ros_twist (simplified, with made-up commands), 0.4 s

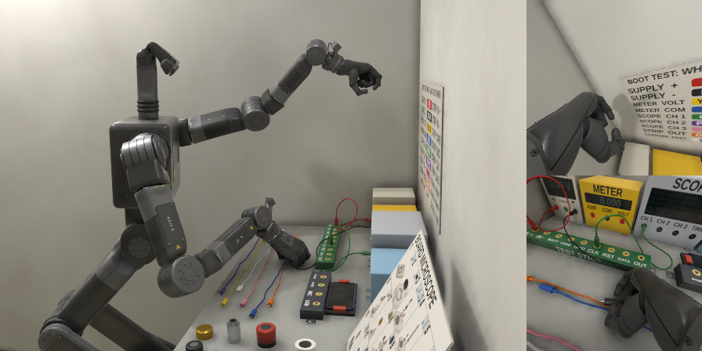R 433 -60 748, 4 49 -87, 94 -31 -13, 7, tips 17 30 106, 18 62 107, 7 43 75, -10 40 66, -22 39 60. L 724 54 1258, 38 -20 -90, -91 -26 -33, 8, tips 18 -30 106, 18 -64 108, 6 -43 74, -10 -40 66, -22 -39 59. Base. Camera 267 -1493 1339, 6 98 -21, 100 -7 -5

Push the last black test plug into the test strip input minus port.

right_twist: {linear: {x: 0.024, y: -0.007, z: -0.005}, angular: {x: -0.05, y: -0.17, z: 0.00}}
right_gripper: {position: 0.008}
right_thumb: {thumb_x: 0.000, thumb_y: 0.000, thumb_z: 0.000}
right_index: {index_x: 0.000, index_y: 0.000, index_z: 0.000}
right_middle: {middle_x: 0.000, middle_y: 0.000, middle_z: 0.000}
right_ring: {ring_x: 0.000, ring_y: 0.000, ring_z: 0.000}
right_little: {little_x: 0.000, little_y: 0.000, little_z: 0.000}
left_twist: {linear: {x: 0.000, y: 0.000, z: 0.000}, angular: {x: 0.00, y: 0.00, z: 0.00}}
left_gripper: {position: 0.009}
left_thumb: {thumb_x: 0.000, thumb_y: 0.000, thumb_z: 0.000}
left_index: {index_x: 0.000, index_y: 0.000, index_z: 0.000}
left_middle: {middle_x: 0.000, middle_y: 0.000, middle_z: 0.000}
left_ring: {ring_x: 0.000, ring_y: 0.000, ring_z: 0.000}
left_little: {little_x: 0.000, little_y: 0.000, little_z: 0.000}
cmd_vel: {linear: {x: 0.000, y: 0.000}, angular: {z: 0.000}}
